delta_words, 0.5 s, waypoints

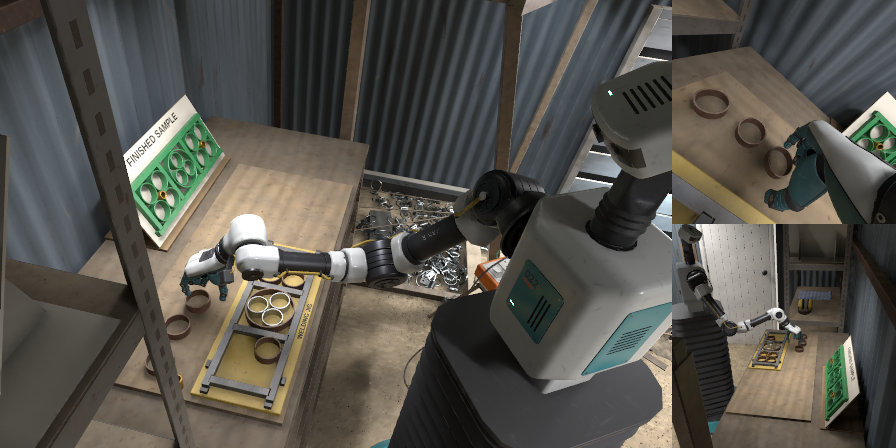R -231 881 723, -1 100 -1, -99 -1 11, 45, tips 15 6 124, 15 88 126, 6 44 74, -10 41 66, -22 39 59. Base. Camera 959, 6 66 75, 100 -9 0

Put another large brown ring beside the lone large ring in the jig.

R left 27 down 12 away 18 cw 5t500499500i500500500m500499500r500500500l500500500 B500500500
